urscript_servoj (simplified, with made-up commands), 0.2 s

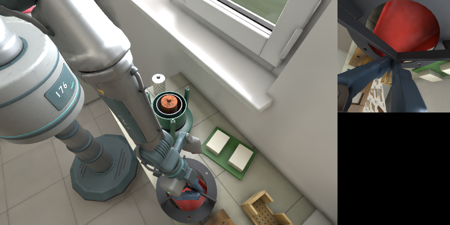R joints 24 70 96 -1 -21 0, 641 -266 912, 52 -22 -82, 39 92 0, 5. Torso joints 448. Camera 568 -368 1510, -6 55 -83, 100 9 -2
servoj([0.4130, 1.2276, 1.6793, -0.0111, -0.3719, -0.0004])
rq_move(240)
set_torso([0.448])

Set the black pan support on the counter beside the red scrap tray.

servoj([0.4116, 1.2461, 1.6644, -0.0104, -0.3736, 0.0004])
rq_move(166)
